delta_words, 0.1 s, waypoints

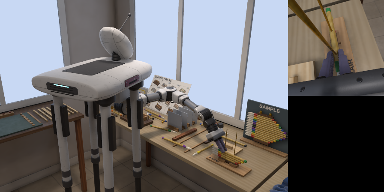R 451 803 1342, 43 76 -48, -75 0 -66, 13. Base. Camera 1665, 0 33 94, 100 1 0

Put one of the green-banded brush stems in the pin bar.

R up 1 open 13 B500500500
